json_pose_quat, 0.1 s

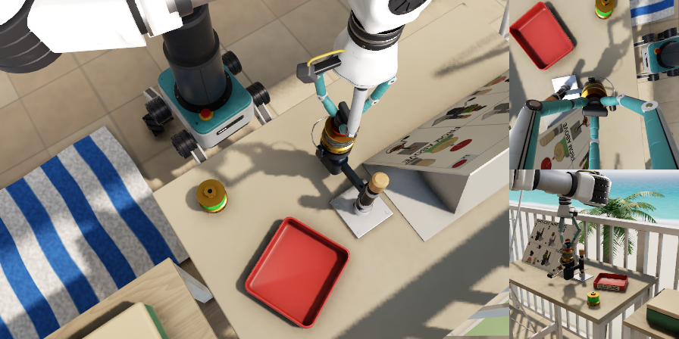R 575 -5 211, 0 0 -100, -73 69 0, 23, tips 0 -17 197, 15 9 198, -16 10 198. Camera 761 -292 796, -32 19 -93, 60 80 -4
{"arm": {"position": [0.575, -0.005, 0.211], "rotation": [0.001, 0.395, -0.919, 0.000], "gripper": 0.023, "thumb": [0.000, -0.017, 0.197], "index": [0.015, 0.009, 0.198], "middle": [-0.016, 0.010, 0.198]}}

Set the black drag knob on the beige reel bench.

{"arm": {"position": [0.575, -0.004, 0.212], "gripper": 0.047, "thumb": [0.000, 0.018, 0.182], "index": [-0.030, -0.017, 0.171], "middle": [0.031, -0.018, 0.170]}}
